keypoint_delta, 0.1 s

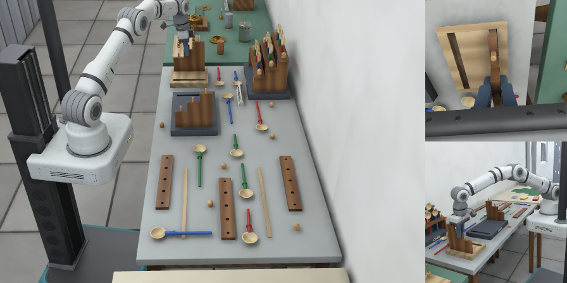R -120 994 2022, 14 99 0, -3 0 100, 14. Base. Camera 1969, 0 60 80, 100 0 0

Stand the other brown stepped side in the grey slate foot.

R499497500500501514501500486 B500500500
